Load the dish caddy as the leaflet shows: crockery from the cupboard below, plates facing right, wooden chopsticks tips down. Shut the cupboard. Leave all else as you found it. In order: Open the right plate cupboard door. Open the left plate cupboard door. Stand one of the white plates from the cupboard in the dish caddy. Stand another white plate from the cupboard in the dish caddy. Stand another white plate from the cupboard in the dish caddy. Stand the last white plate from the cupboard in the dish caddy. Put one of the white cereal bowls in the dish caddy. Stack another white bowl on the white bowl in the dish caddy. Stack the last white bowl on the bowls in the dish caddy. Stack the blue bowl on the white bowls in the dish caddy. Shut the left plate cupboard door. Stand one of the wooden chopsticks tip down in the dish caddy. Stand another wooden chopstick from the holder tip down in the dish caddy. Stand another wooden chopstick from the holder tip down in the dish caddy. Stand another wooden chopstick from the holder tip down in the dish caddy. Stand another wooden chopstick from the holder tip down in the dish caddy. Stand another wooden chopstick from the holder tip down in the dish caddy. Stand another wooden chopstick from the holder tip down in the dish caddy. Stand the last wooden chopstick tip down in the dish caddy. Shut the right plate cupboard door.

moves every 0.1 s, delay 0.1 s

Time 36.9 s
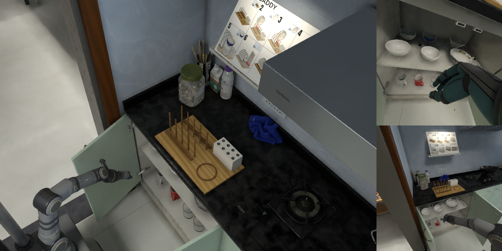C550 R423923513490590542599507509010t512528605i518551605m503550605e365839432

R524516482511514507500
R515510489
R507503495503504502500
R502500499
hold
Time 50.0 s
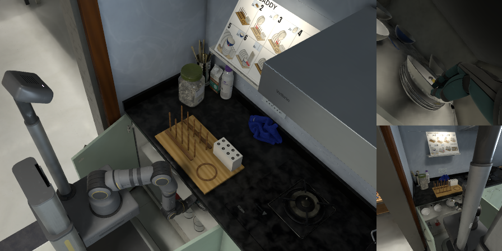C550 R514947491537589527572455553000t513533604i518544605m504546605e476840466

R480486485
R480494484
R479504484
R479512485m500494496
R480517485
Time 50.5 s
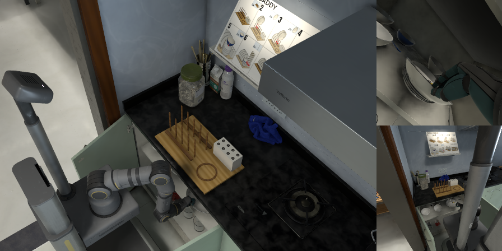C550 R506943485537589527571455553000t513534604i518545605m504546606e475835463

R483519487
R487517490t501507498i499495498m500497499
R492512495t500501500i500501500m500500501
Rt500500499m500501501
Rt500500499i500502500m500502500
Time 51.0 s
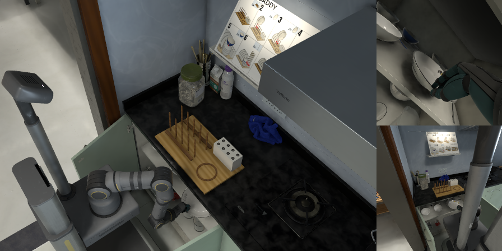C550 R500950481537589527571454553001t513532605i517546605m503547605e476843461

Rt500499500i500502500m500503500
Rt500498500i500503500m500503500
Rt500492500i500509500m500509500
Ri500509500m500507500
Ri500506500m500504500
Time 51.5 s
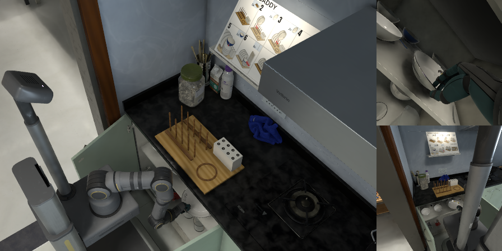C550 R500950480536589527572455553013t513528604i518553605m503554605e476843461

Rt500497500i500501500
hold
hold
R504503501504496495500
R507506502508493490500
R508509502512490486500
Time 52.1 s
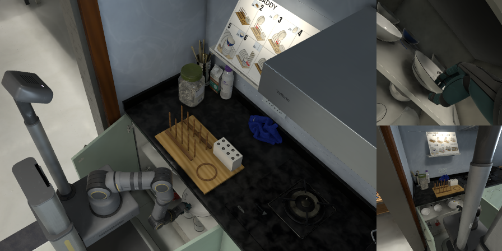C550 R501951481538588530569452554020t513523604i518556605m503556605e476844461

R509511503513490486500
R509513505510492489500
R510514506507495493500
R508510505503498496500
R505505503
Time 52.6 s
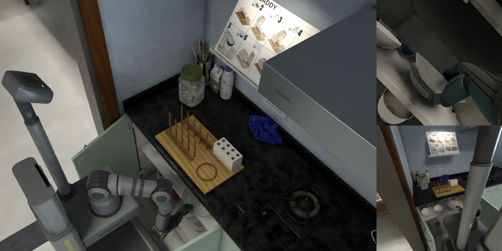C550 R505955483547575546554434552020t513523604i518556605m503556605e476859457

hold
R500500500500500500500t500502500i500497500m500497500
R500500500t500505500i500495500m500494500
Ri500494500
Ri500494500m500494500
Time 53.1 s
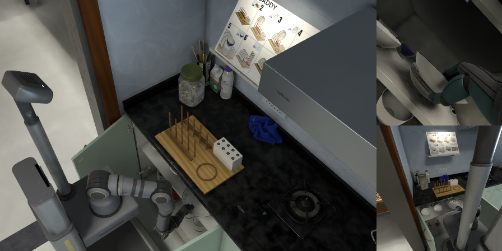C550 R506956484548574547553433552016t513525604i518554606m503553606e475861457

Rt500504501i500494500m500494500
Rt500504500i500494499m500494499
Rt500505500i500497500m500499499
Rt500506499i500500499
R500498500t500502500i500498500m500499500
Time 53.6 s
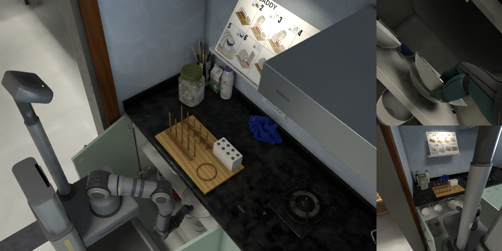C550 R506956484548574547553433552003t513531605i518547606m503546606e475861457

R500486500t501508497i499492497m500494498
R499472500t502515493i499486494m501491496
R497458498499500501500t503521490i499483492m501491495
R495451497i499485493m501492496
R494447496498500502500
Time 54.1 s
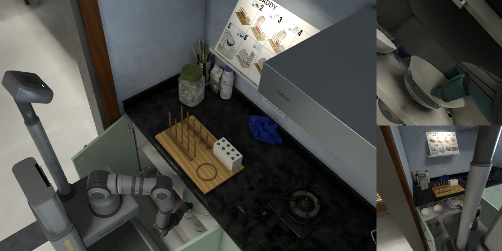C550 R505947483547575546554434553000t513534604i516545605m504545605e476854457

R494447496t502520491
R495461496499500501500m500494497
R497477498
hold
hold
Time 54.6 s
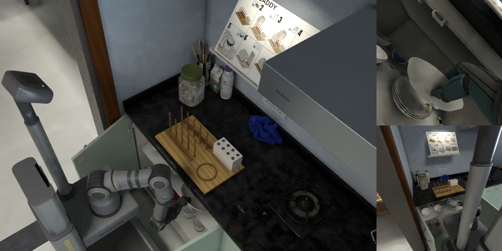C550 R503931482545577544555437554000t513533604i514544604m504544605e475835459

hold
R505488487499506504500t503524489i502485493
R510478475497512509500t503525487i502483492m500493496
R512471466495517513500t503526487
R510473466494518514500i499485493m500491495
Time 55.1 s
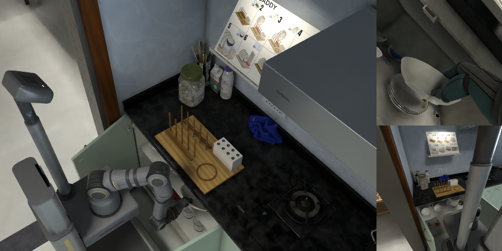C550 R505927477543581539563442551000t512533604i517543604m504545605e474830458

R507477468494518514500i499486493
R504481471494517515500
R500484475493517516500
R498487479493516517500
R495490483493516518500
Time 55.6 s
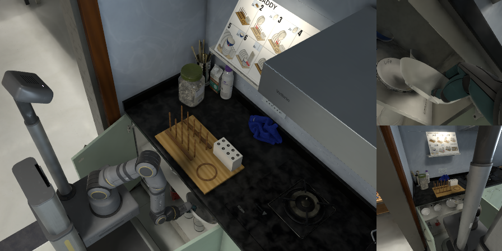C550 R507919464531593521585463536000t512533604i518543605m503545605e465811458

R493493486494515519500
R492494488494514519500
R491493490493514519500
R490491491492514518500
R489488492491514518500
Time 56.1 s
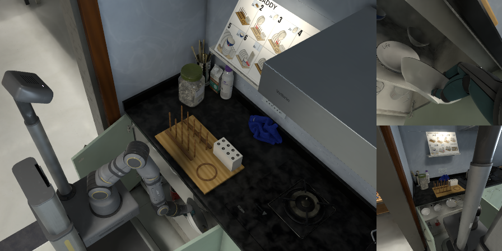C550 R503917457507599507598492519000t512533604i518543605m502545605e454799461

R489484492491513517500
R489479491490513516500
R488472490490513515500
R487466490489513514500
R485460489490513513500
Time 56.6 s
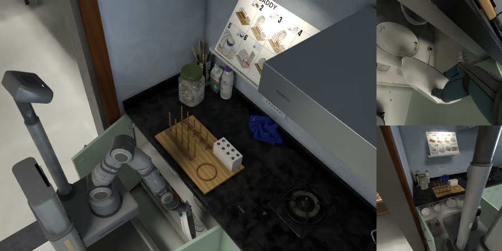C550 R497909453483598494599517499000t512534604i518543605m502545605e443791462

R484455490490513512500
R481451491491513511500
R480448492492513511500
R479446495494513511500t505525488m502489494
R479444497496513511500
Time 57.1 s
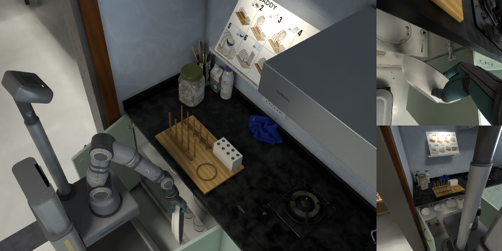C550 R489890449466593487592531477000t512534604i518543605m503545606e425784459

R480442502498514511500
R481440506499515511500m499488493
R485438512500516510500
R488436518502516509500
R492435524503516508500m496487492
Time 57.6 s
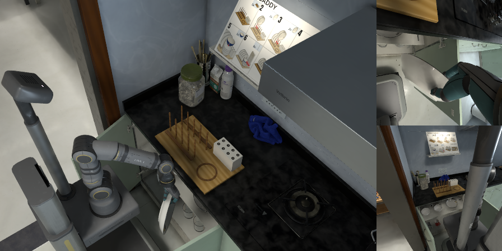C550 R480868450452587493581542459000t513534604i518543605m508545606e410783456

R496435529504516506500
R499437534505515504500
R501439538506514501500
R502441541507513498500
R503442544507512495500
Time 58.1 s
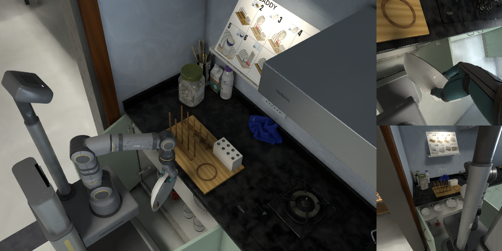C550 R478839464447584512566550444000t513534604i518543605m506545605e407783455

R503444545508511493500
R502445548508509491500
R501447549509508489500
R500448550509508488500
R500451551510508486500
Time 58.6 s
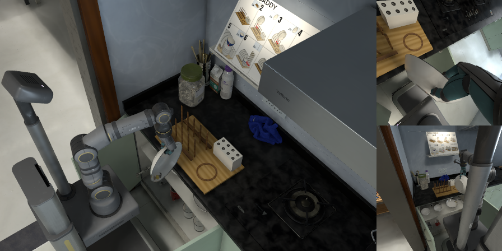C550 R478818482458587527564549440000t513534604i518544605m506545605e408783456

R499453552511507486500t505525487
R499456553511506485500
R500459553511505485500
R501465551510504485500
R503469549510503486500
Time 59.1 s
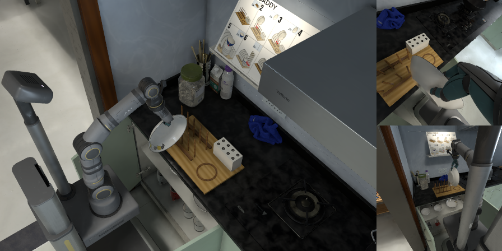C550 R479799505480588543567544441000t515534604i518544605m506544604e411783459

R504475546510503488500
R506480544509502489500
R507486541508502490500
R507490538508502491500t501524487m498490494
R508494535507502493500
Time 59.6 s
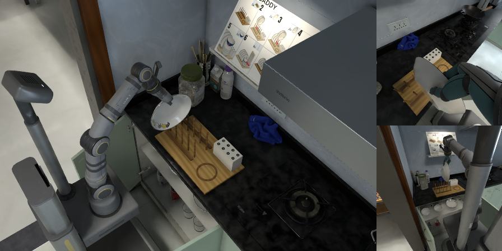C550 R481789527499583555573538443000t516534604i518545605m506543604e417783464

R508497532506502494500
R508500530505502495500
R508502527505502496500
R508504525505502497500
R507506523504501497500
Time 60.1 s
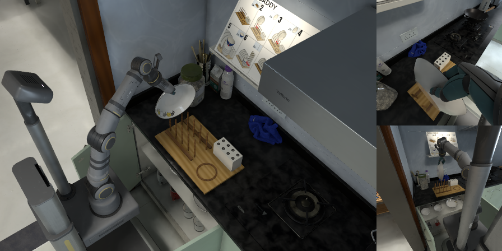C550 R484788540507579561574537444000t516534604i518545605m507543604e422785470

R507508521503501497500
R507508520503501498500
R507509519503502498500
R507508518503502498500
R504506513
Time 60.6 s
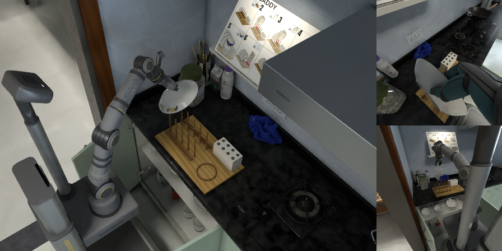C550 R487792550511576564574537444000t516534604i518545605m507543604e425787474

hold
hold
R501498499
R501498499
Rt500524488
hold
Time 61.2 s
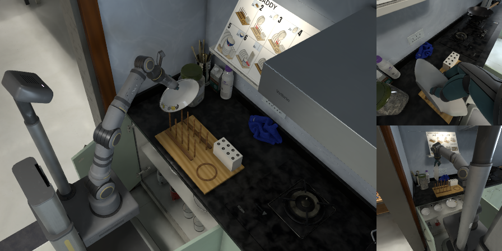C550 R488793552512575565574537444000t516534604i518545605m507543604e426787476

hold
hold
R501498498
hold
hold
Rt499525487
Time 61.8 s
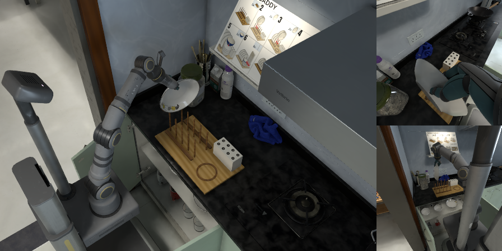C550 R488793552512575565574537444000t516534604i518545605m507543604e426787476

hold
hold
R500504501498495498500
R499509503496491497500
R499515503495490497500
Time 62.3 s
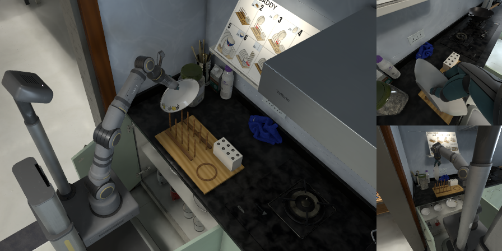C550 R488794552511575565576536445000t515534604i518545605m507543604e426787475

R500519502497493498500
R500522500
R501522499500498499500
R500515498
R501507498
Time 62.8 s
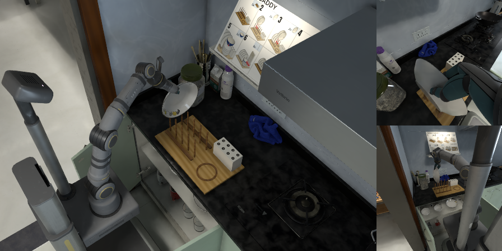C550 R488802553508578563581532450000t515534604i518545605m507543604e424786472

hold
R501499499
hold
hold
R502512497500501500500
R503526496
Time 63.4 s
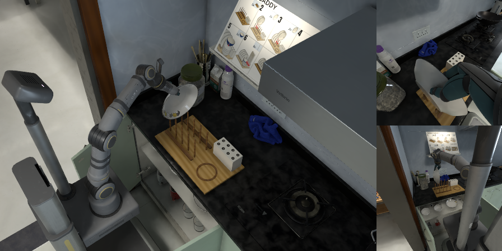C550 R488804553508578563581532451000t515534604i518545605m507543604e423785471

R504542495t498525487i498483491m497491495
R503549496
R501553497m499494497
R501552498i498484492m501501501
R500543499
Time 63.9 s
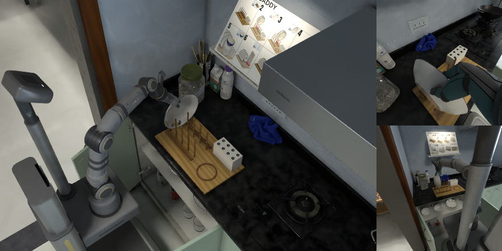C550 R489823552508578562581532450000t515534604i519545605m503542604e420784468

R500532499t498524488i498483492m500497499
R500518499i499481490m501495498
hold
hold
hold
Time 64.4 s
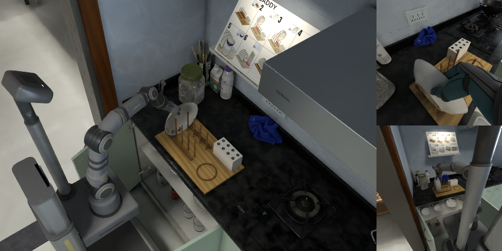C550 R489833552508578563581532450000t514534604i517545605m503543605e420784468

hold
R501501499499499500500t499512495i500490496m500498499
R502501498t499500500i500500501m499500500
Rt500499500i500501500m500501500
R503498495t499499500i499502500m500502500
R504485483t499499499i500503499m500503500
R506472467t499499499m500504500
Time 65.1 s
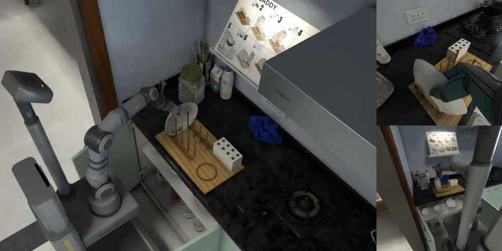C550 R489834552508578562581531450001t515532604i518546606m503544605e420784468

R508473454497499501500t499494500i500506500m500508501
R510486448494498502500t499496500i500503500m500505500
R511508447490496504500t499494500i500504500m500505500
R511525447488494506500t499498500
R510536447486492507500
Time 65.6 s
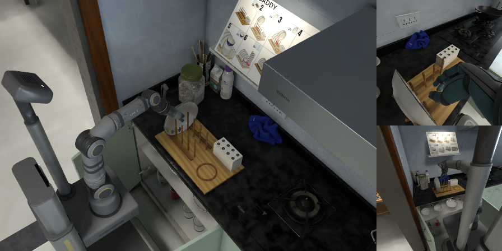C550 R492827534505581558582530450013t513526604i518552605m503552605e413783461

R508541447486491507500
R506542447487491506500
R505543447487491505500m500501500
R503542447488491504500t500499500
R502542447488490504500i500501500
